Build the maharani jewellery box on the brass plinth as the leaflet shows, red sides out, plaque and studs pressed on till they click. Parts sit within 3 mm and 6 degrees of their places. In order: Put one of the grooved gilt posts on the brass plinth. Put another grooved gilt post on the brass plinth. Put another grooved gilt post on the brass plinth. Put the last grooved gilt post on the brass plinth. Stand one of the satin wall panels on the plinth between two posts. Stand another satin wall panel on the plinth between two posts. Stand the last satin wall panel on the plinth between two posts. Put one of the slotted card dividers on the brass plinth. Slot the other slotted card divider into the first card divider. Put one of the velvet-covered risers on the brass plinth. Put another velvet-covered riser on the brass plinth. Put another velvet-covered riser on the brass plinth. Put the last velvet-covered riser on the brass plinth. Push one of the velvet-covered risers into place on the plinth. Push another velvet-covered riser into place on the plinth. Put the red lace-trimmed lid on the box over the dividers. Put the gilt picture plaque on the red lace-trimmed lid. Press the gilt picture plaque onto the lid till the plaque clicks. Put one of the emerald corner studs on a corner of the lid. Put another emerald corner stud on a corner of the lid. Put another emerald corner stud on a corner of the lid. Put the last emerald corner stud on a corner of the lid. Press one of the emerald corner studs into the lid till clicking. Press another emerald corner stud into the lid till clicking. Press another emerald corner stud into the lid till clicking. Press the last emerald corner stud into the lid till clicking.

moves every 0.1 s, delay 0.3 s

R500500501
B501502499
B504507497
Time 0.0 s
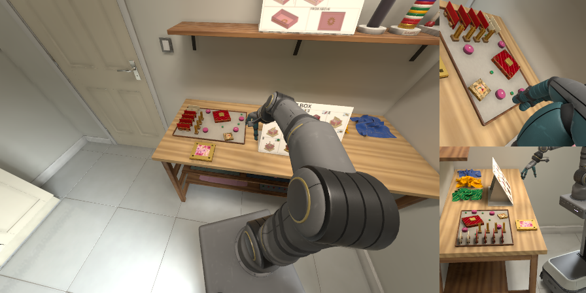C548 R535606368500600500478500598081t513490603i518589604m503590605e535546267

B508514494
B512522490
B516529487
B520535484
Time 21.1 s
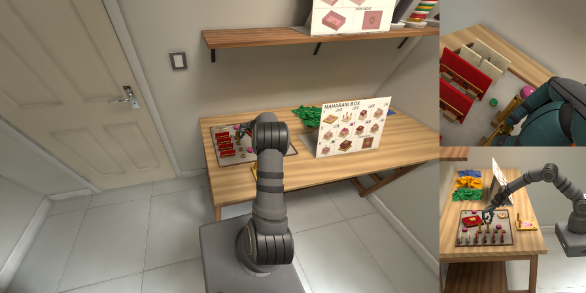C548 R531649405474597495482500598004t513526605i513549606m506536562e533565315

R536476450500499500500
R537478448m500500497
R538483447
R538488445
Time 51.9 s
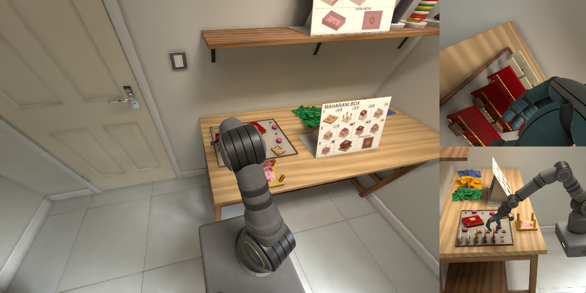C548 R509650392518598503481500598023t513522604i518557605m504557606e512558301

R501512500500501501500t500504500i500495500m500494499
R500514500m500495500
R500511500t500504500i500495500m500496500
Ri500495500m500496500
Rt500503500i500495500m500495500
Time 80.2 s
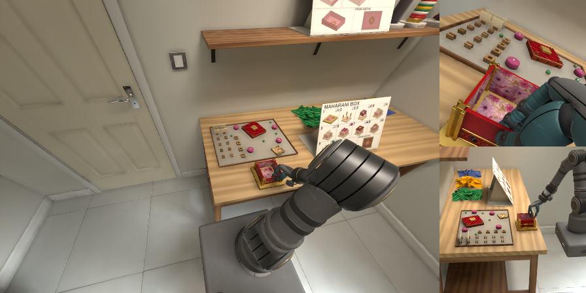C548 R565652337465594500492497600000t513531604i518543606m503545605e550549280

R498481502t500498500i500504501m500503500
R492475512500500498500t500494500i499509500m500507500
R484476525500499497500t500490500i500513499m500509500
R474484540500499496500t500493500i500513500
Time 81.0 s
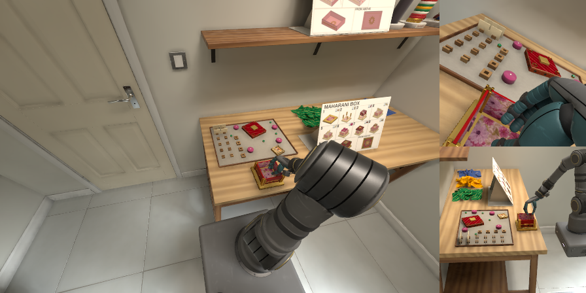C548 R559644347469595500491498600023t512521605i517558606m503556605e542547279

R461500559501498494500
R461500559501498494500
R461500559501498493500
R462502559501499493500
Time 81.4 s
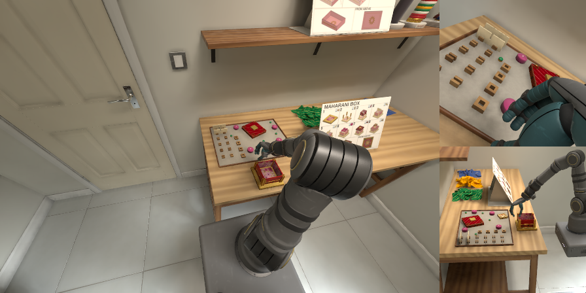C548 R547643366476597499489498599023t512521605i517557605m503557605e543549285

R462504559501499493500
R462507559501498494500
R462509558501498494500
R463511558502498493500
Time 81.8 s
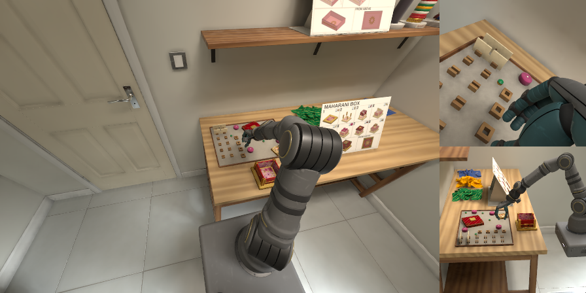C548 R531644390485599498486500599023t512521605i517557605m503557605e540556302

R463512557502498493500
R465512555502498493500
R468513550501498494500
R476515537501499495500
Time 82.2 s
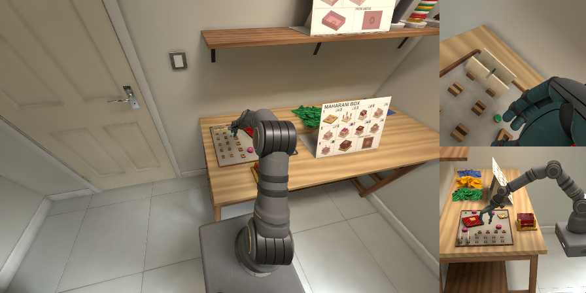C548 R518647411492600499483500599023t512521605i517557605m503557605e528568317

R485516524501499497500
R493511512
hold
hold
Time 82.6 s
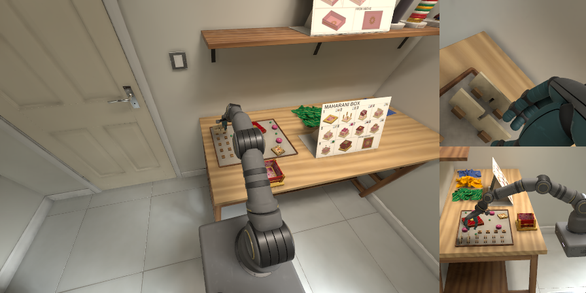C548 R507652427499600499481501598023t512521605i517557605m503557605e521586327

hold
hold
hold
R501506500t500506500i500496500m500496500
R501513500
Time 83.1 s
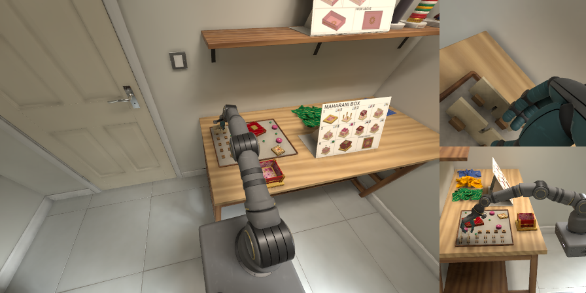C548 R506654430500600500481500598023t512521605i517557605m503557605e520589328

R501515500500501499500i500496500m500496500
R501511500t500505500i500496500m500496500
Rt500505500i500496500m500496500
Rt500505500i500495500m500496500
Rt500505500i500495500m500496500
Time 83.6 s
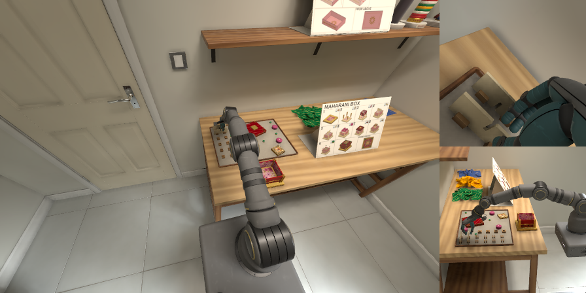C548 R506657430500600500481500598014t512526605i517553605m503553605e520590329

Rt500505500i500495500m500496500
Rt500505500i500495500m500496500
Rt500500499i500499500
Rt501505498i500497499m500499500
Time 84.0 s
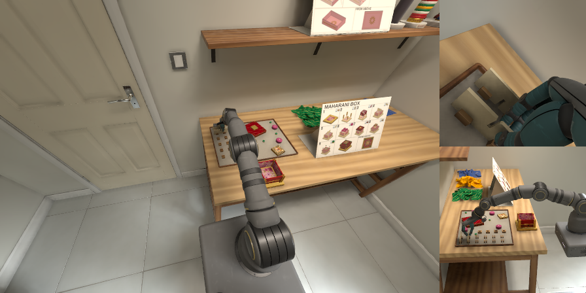C548 R506659430501600500482500598003t513532605i517548605m503548605e520591329

Rt501510496i500495497m500499498
Rt501513495i500493497m500498498
Rt502512496
hold
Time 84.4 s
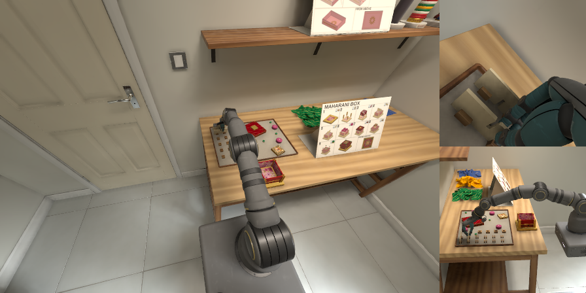C548 R506659430501600500481500598002t513532605i517546606m503546606e520591329

Ri499494498m501497499
hold
hold
hold
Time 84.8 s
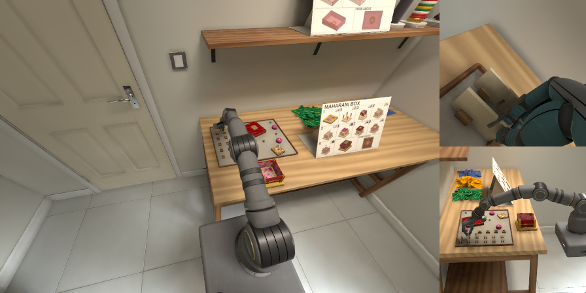C548 R506659430501600500481500598000t513534604i518546605m503547605e520591329

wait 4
R500491500
R502481498
R510475488500499501500
R520474475500498501500
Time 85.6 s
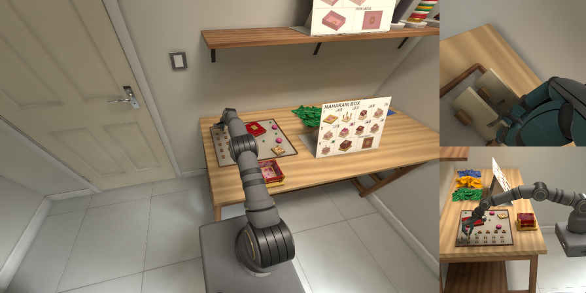C548 R506659430501600500481500598000t513535604i518547606m504547605e520591329

R530475461500496500500
R536476452500496500500
R539477447499495500500
R540478445499495500500
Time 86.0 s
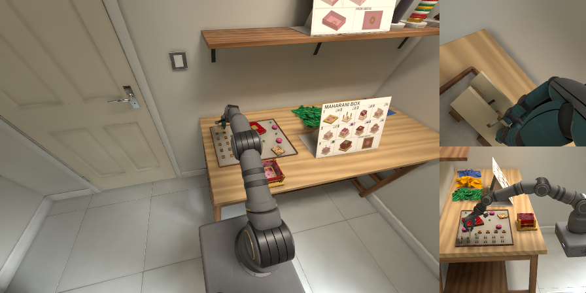C548 R510650424500600500480500598000t513535604i518547606m504547605e524576323

R541481445499495500500
R542485444499496500500
R542490444499496500500
R542494444499495500500
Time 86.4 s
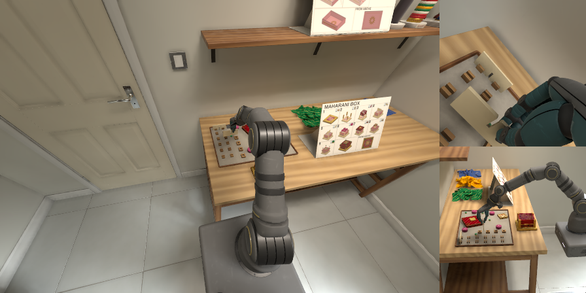C548 R524642405500600501474499597000t513535604i518547606m504547605e535559308

R543498444499495500500
R543499444499495500500
R543500444499495500500
R542500444499495501500
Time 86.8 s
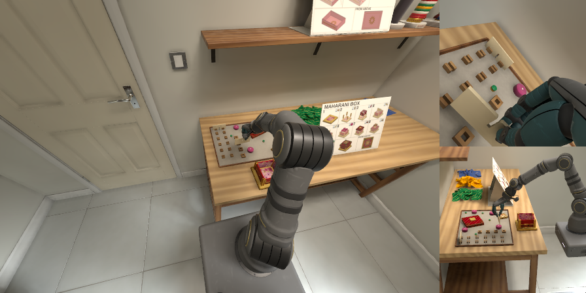C548 R537638387500600501470499595000t513535604i518547606m504547605e540552295

R541501446499495501500
R538502450499496501500
R530504461499497500500
R521507474499498500500
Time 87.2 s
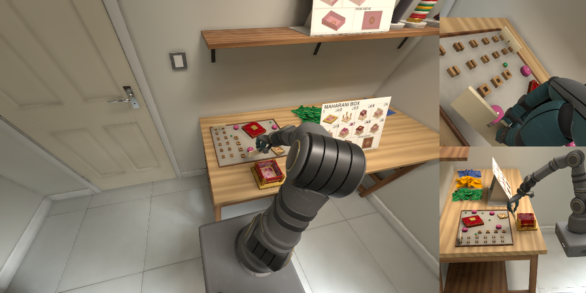C548 R553638366500600501464500593000t513535604i518547606m504547605e540548282

R511506487
hold
hold
hold
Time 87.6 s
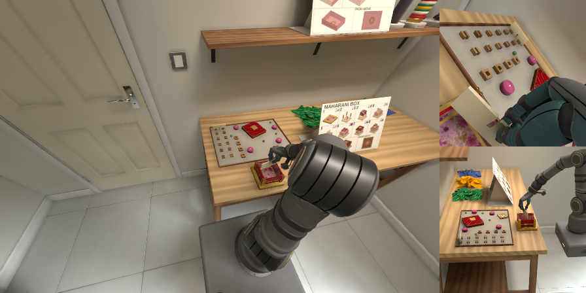C548 R564640351500600500460500592000t513535604i518547606m504547605e539547277

hold
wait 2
R500500501
hold
hold
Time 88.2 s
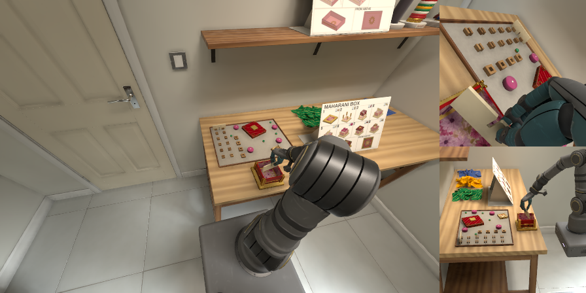C548 R565641349500600500459500591000t513535604i518547606m504547605e540547277

R501501501504499502500
R502502500507498503500
R502502500507499503500
R501502500
R500504501
R500506500500501500500
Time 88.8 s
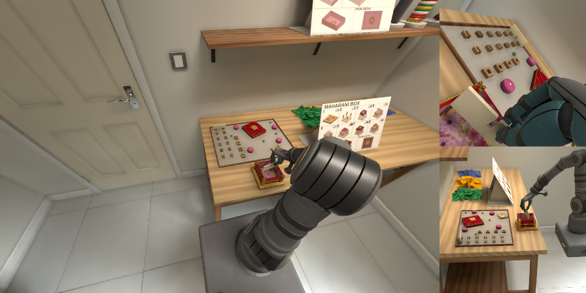C548 R565641349497600506458493591000t513535604i518547606m504547605e541547278

R500507499500506500500
R500507499500512500500
R500506498500516500500
R500506498499516500500
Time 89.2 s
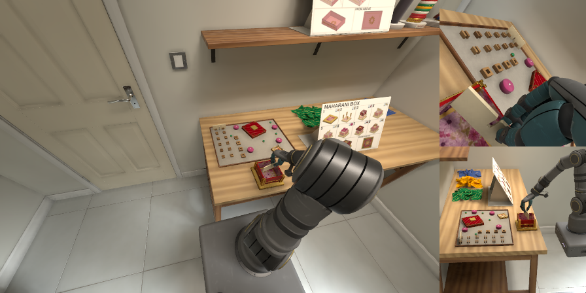C548 R565643349497600507460492591000t513535604i518547606m504547605e542547278

R500505499500511500500
R500505501500506499500
R500506501
R501507501
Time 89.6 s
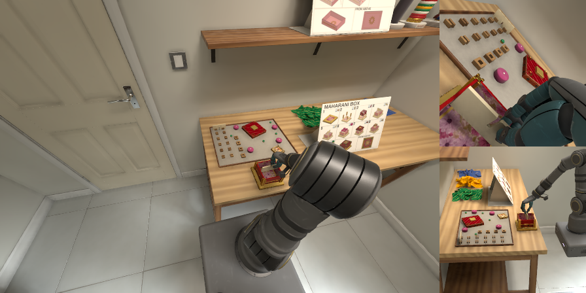C548 R565645349498600507477492597000t513535604i518547606m504547605e540547277

hold
hold
R500500500
hold
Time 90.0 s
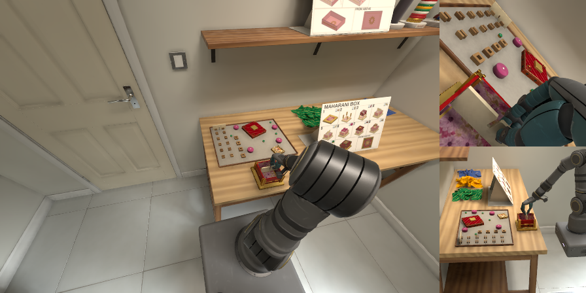C548 R565648349499600508480492598000t513535604i518547606m504547605e540547277

hold
R500507501
R500514501
R500519501
R500518500
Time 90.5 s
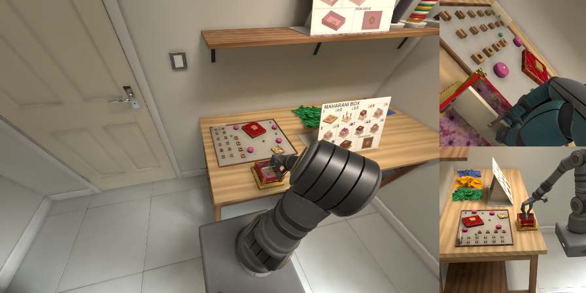C548 R566648349499600508480492598000t513535604i518547606m504547605e541547278

R500514500
R500510500
hold
hold
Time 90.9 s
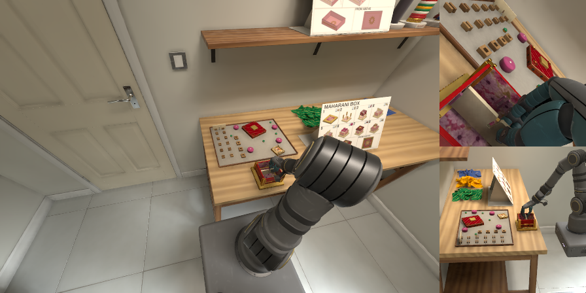C548 R565654349499600508480492598000t513535604i518547606m504547605e544548281

hold
R500501501t501508497i500495498m500497499
Rt500503499i500498499m500499499
R500500501t500499500i500501500m500501500
R500498501t500499500i500501500m500502500
R500493500t500498500i500502500m500502500
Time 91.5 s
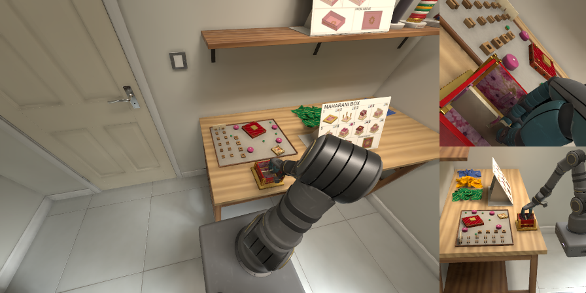C548 R566656349499600508480492598000t513535604i518547606m504547605e546549283

R500485500t500498500i500503500m500503500
R500475500t500493500i500505500m500506500
R500468501t500490500i500508500m500508500
R500468501t500491500m500506500
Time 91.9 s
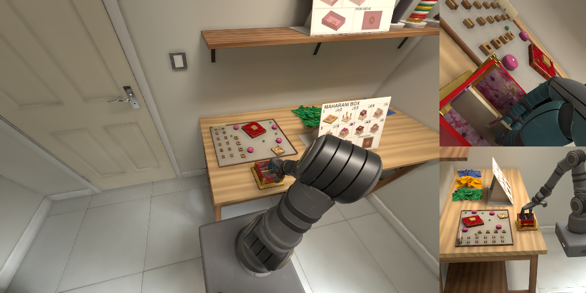C548 R565655349499600508480492598004t513532604i518549606m504549605e544548281

R500474501
R500484501
hold
hold
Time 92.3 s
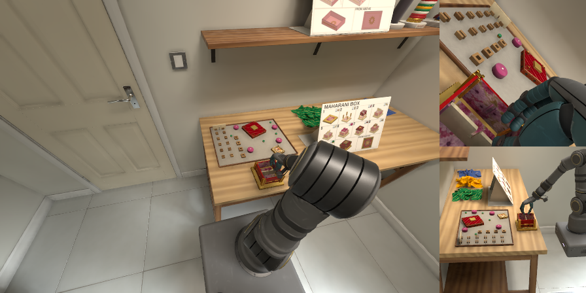C548 R566644349499600508480492598021t513523604i518556606m504557605e537546275

hold
R500499500
R500495500e500495500
R500487500e501487500
R500480501e501479501
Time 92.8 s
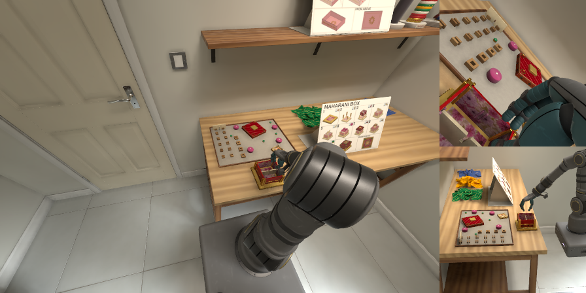C548 R566641349499600508480492598023t513522604i518557606m504557605e536546274

R500478501e501477501
R500482501e501482501
hold
hold
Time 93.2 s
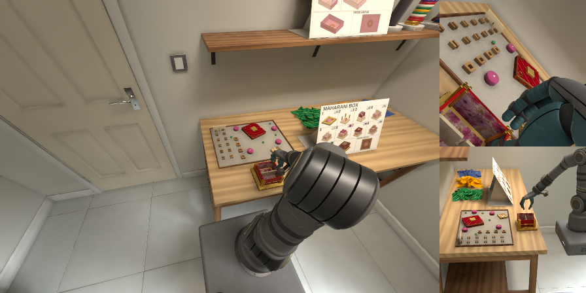C548 R565641349499600508480492598023t513522604i518557606m504557605e536546274

hold
B500499500
B499490499
B498476497
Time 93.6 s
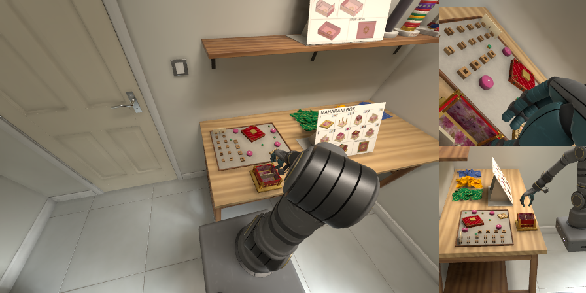C548 R565641349499600508480492598023t513522604i518557606m504557605e536546274

B497461496
R504500501 B496450495
B496444494
B496444493
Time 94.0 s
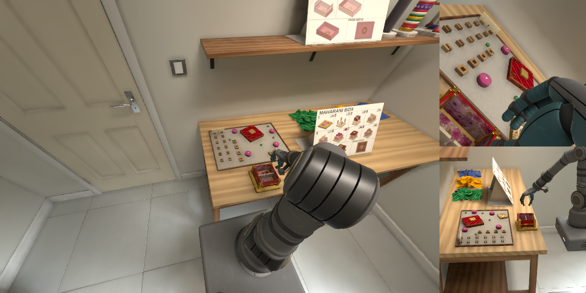C548 R566641349500600508480492598023t513522604i518557606m504557605e538546274

B496449494
B497459496
B498474497
B500489499
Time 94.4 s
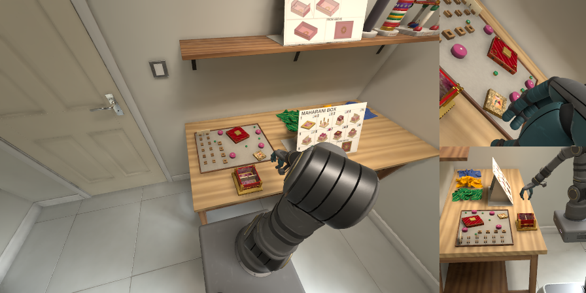C548 R565641349499600508480492598023t513522604i518557606m504557605e538546274

R497499500500500500500 B508492500
B519483500
B529472500
R503502504 B534467500
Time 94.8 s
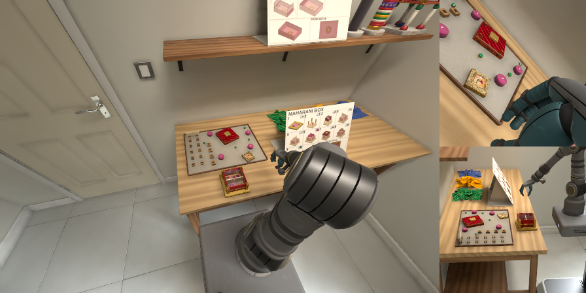C548 R565641349499600508480492598023t513522604i518557606m504557605e536546275

B532469500
B524477500
B512489500
hold
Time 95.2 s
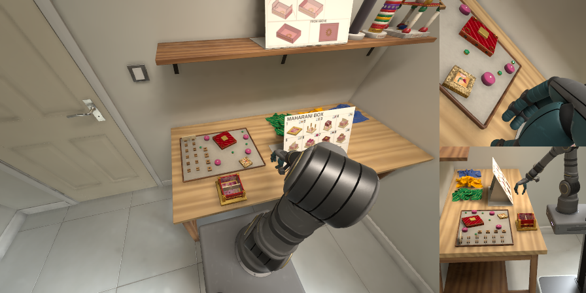C548 R565641349499600507480492598023t513522604i518557606m504557605e537546275

hold
hold
hold
R490500507499500501500
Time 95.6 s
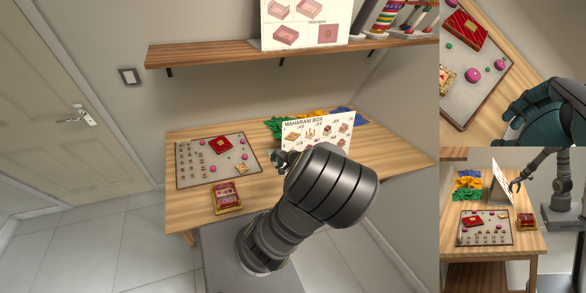C548 R565641349499600508480492598023t513522604i518557606m504557605e536546274

R478500513499500502500
R463500521499500503500
R453500527499499504500
R444500532498499504500
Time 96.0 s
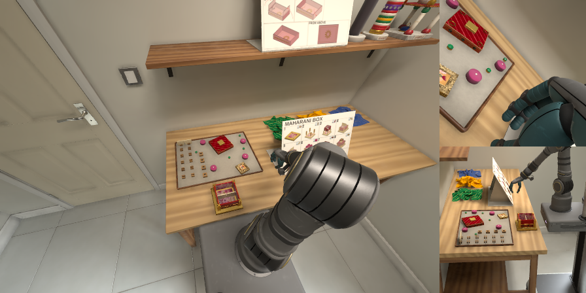C548 R563641350498600507480493598023t513522604i518557606m504557605e536546274

R440500534498499505500
R439499535498500505500
R439499534498499505500
R439499535498499505500
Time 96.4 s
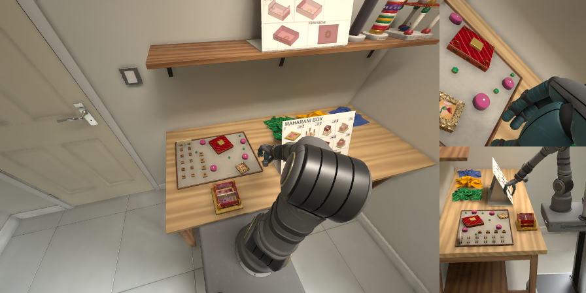C548 R549641358494600505479494598023t513522604i518557606m504557605e535546276

R439499535498499506500
R439500535498500506500
R439500535498500506500
R439503535498500505500
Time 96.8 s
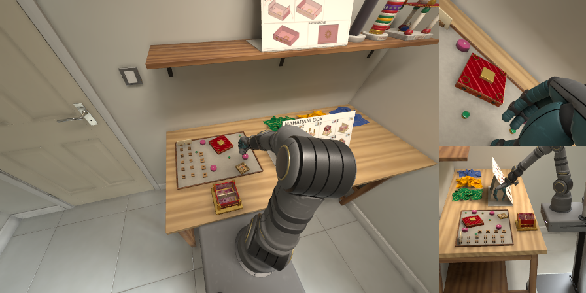C548 R523641372487599502478496598023t513522604i518557606m504557605e536548286

R440507534498500505500
R440512534498500505500
R442516533499500505500
R443520533499500505500
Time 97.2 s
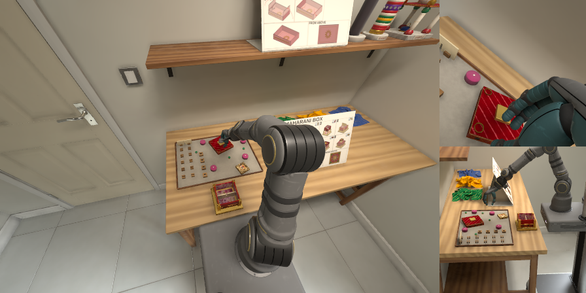C548 R500642385481598498478497598023t513522604i518557606m504557605e530554299

R444523533499500505500
R444524533498500505500
R444524533498500505500
R447524531498500505500
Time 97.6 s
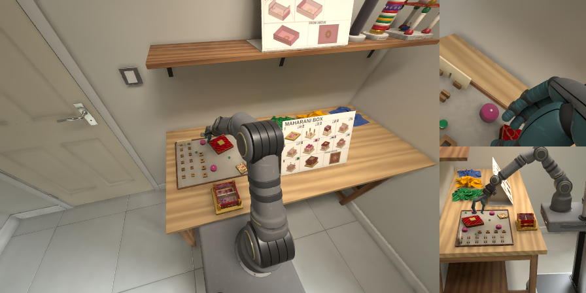C548 R478648397475597496478498597023t513522604i518557606m504557605e518565312

R452524529499500505500
R464522522
R477519515
R490511508500501502500
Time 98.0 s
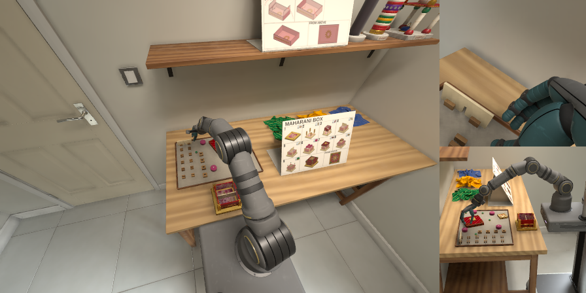C548 R458657409470595492477500597023t513522604i518557606m504557605e506584321

hold
R500500501500500501500
hold
hold
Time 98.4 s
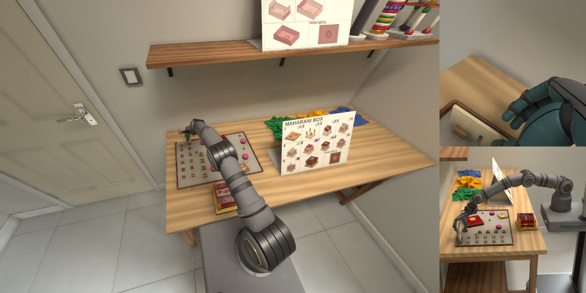C548 R449663414467594492478500597023t513522604i518557606m504557605e503595324

R502506499t500503500i500496500m500497500
R502512499500501500500t500505500i500494500m500495500
R502514499t500505500i500494500
R501510500t500504500i500494500m500495500
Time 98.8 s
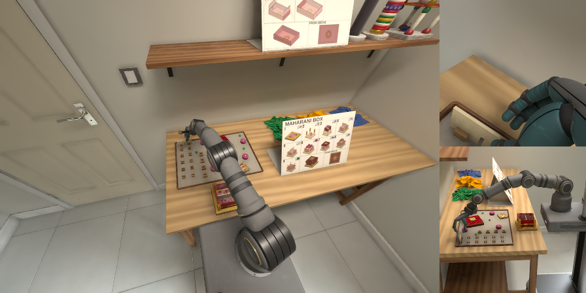C548 R449663414467594492477500597022t513522604i518557606m504557605e503595324

Rt500504500i500494500m500495500
Rt500504500i500493500m500495500
Rt500504500i500493500m500495500
Rt500504500i500494499m500495500
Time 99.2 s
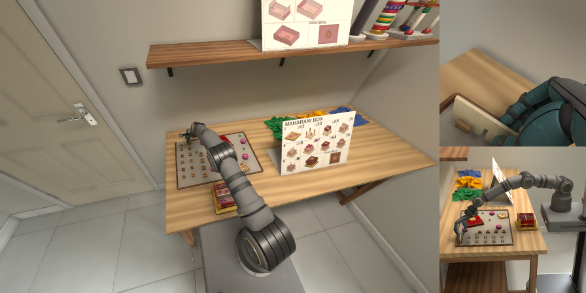C548 R449668413467594492478500598011t513527604i518550606m504551605e503596325

Rt500505500i500497499m500495500
Rt500502499i499497499m499500500
Rt500506498i499495498m500500499
Rt501510496i499492497m500498498
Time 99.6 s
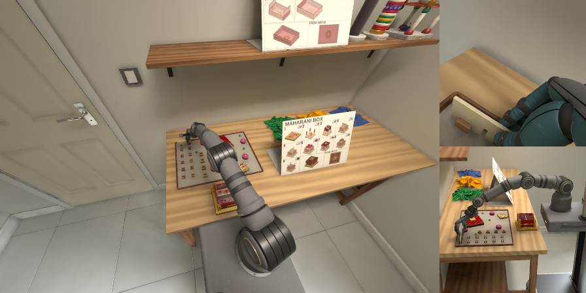C548 R449668413467594492478500598002t513530605i518544606m504545606e503597325

Rt501511496i499491497
Rt501511496i499491497m500497499
hold
hold
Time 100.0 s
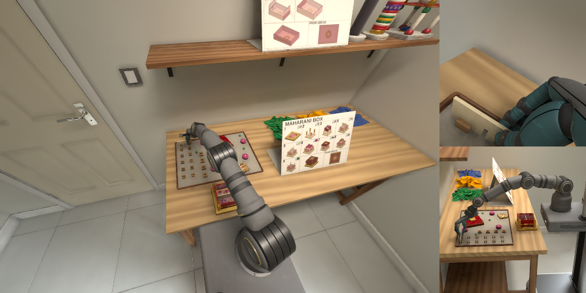C548 R449668413467594492478500598000t513532604i518544606m504545605e503597325

R501499499
hold
hold
hold
